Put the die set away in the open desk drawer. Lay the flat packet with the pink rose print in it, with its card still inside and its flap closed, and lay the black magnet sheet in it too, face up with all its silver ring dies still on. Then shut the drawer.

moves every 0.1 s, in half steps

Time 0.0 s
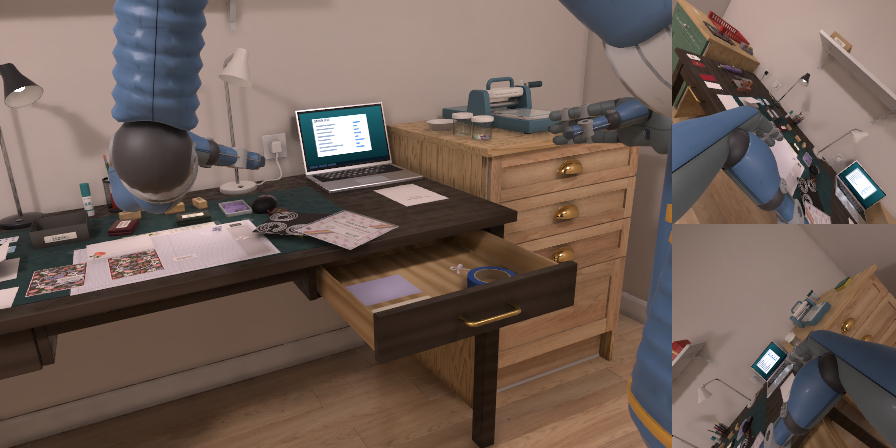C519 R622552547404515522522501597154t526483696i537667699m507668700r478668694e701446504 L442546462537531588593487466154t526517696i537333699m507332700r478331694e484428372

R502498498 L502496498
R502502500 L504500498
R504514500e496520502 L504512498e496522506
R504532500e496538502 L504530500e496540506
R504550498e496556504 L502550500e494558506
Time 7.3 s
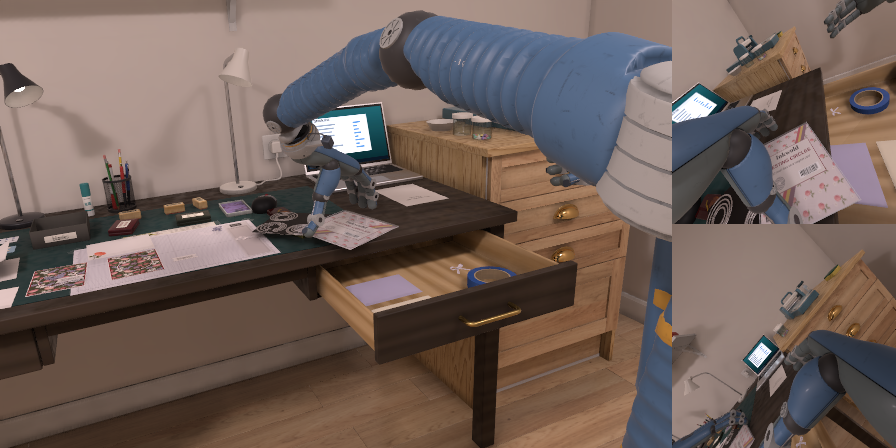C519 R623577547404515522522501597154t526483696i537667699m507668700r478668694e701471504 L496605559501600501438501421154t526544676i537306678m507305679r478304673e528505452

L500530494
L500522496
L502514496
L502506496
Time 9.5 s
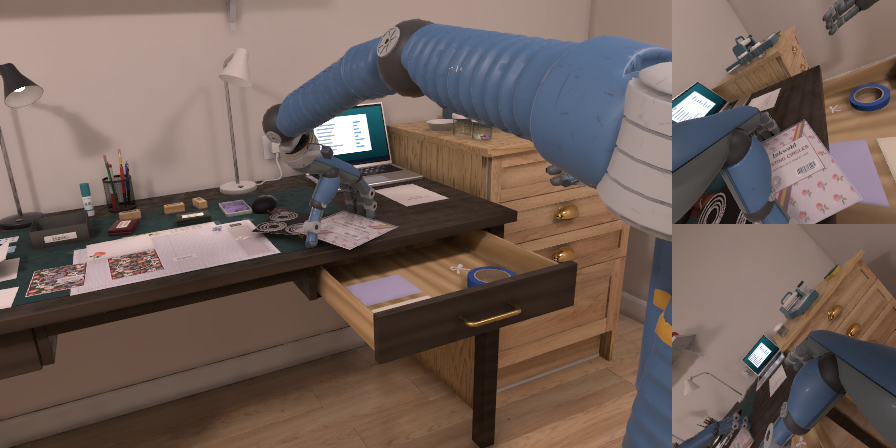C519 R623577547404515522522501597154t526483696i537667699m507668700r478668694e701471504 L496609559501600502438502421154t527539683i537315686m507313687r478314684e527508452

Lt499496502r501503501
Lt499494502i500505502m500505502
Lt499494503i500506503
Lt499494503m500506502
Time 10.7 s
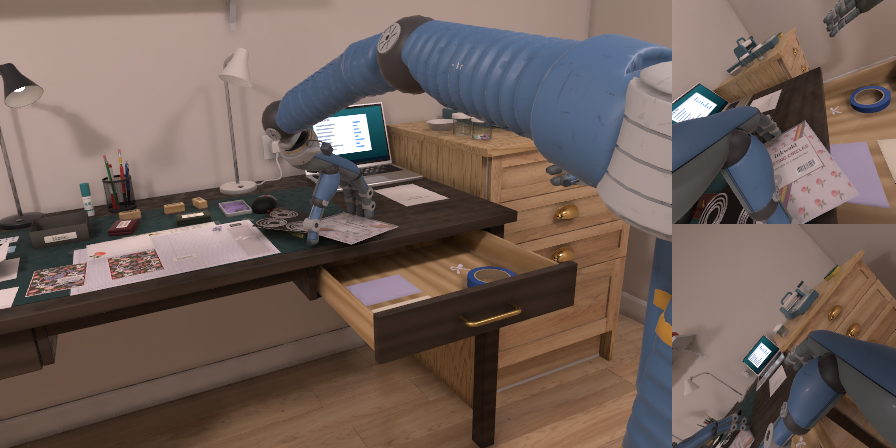C519 R623577547404515522522501597154t526483696i537667699m507668700r478668694e701471504 L496607559502600502438503421154t526532686i537323691m508319691r479318685e527507452

L502494494t501494503i500504502m500505502
Lt500495502
L502492496t500496502i500503501m500504502
Li500503501m500504502
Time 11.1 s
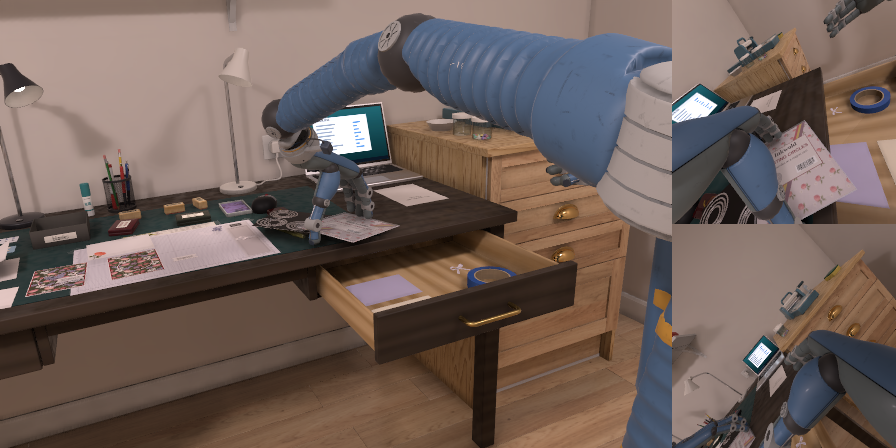C519 R623577547404515522522501597154t526483696i537667699m507668700r478668694e701471504 L496606559502600502438503421154t527526689i537326693m507321692r479318685e528506452

L502492494t500497502i500503502
L502492494t499497501m500506502
L502492494t499496501
L500492496t499496501i500502501m500507502
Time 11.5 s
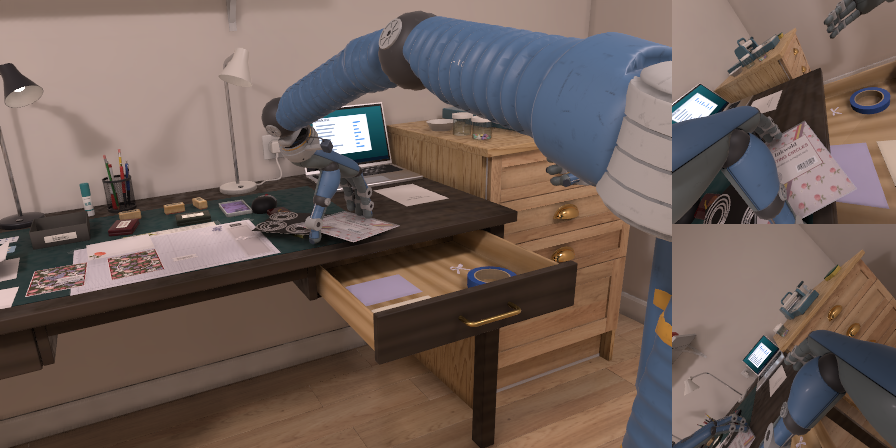C519 R623577547404515522522501597154t526483696i537667699m507668700r478668694e701470504 L496605559502600502439503421154t527525690i537328694m507321693r479318685e528505452

L500490496
L500488496i500503501m500508502
L502484494t499496501
L502482494
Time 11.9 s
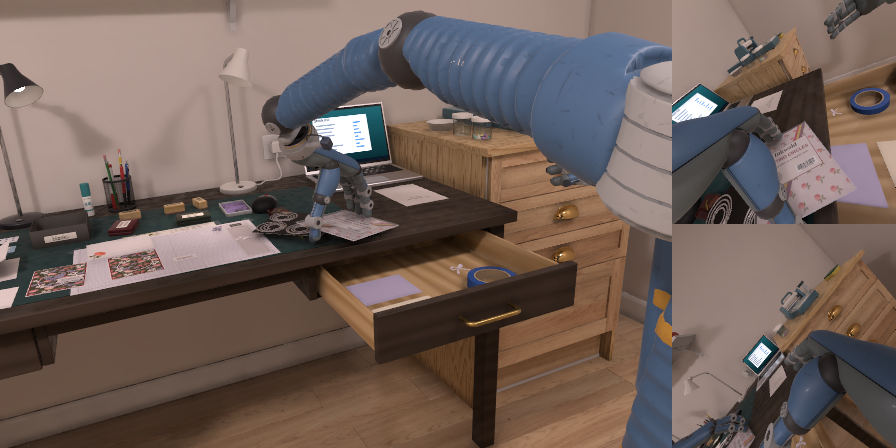C519 R623577547404515522522501597154t526483696i537667699m507668700r478668694e701470504 L496604559501600501438502421154t527525690i537329695m506320694r479318685e528505452

hold
hold
L500496496
hold
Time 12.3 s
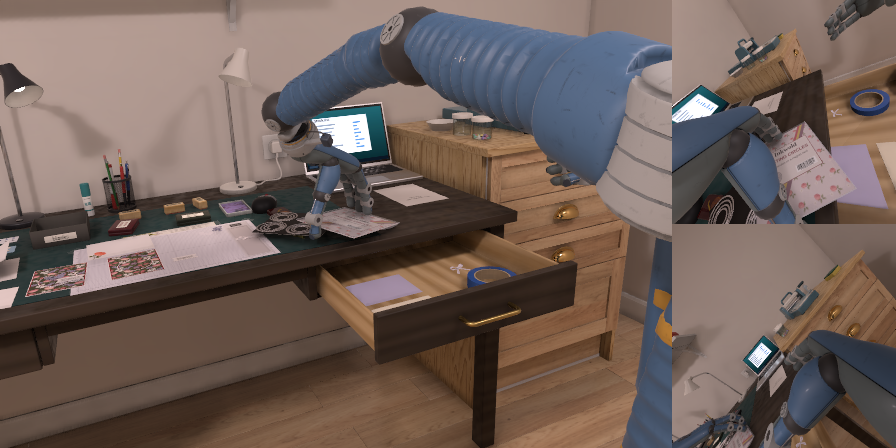C519 R623577547404515522522501597154t526483696i537667699m507668700r478668694e701470504 L496603559501600501438502421154t527524690i537329695m506320694r479318685e528504452

hold
hold
hold
L502494494
L502492492
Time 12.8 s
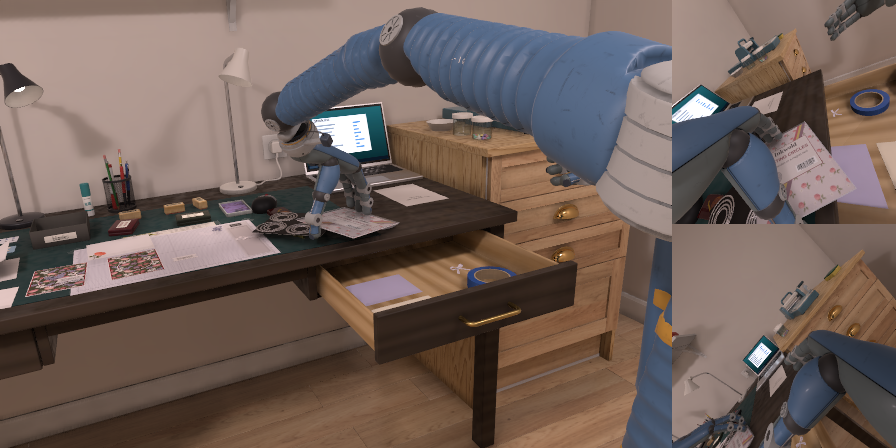C519 R623577547404515522522501597154t526483696i537667699m507668700r478668694e701470504 L496603559501600501438502421154t527524690i537329695m506320694r479318685e528504452

Lt498497501i500501500m502508502
L502494492
L502496494
hold
hold
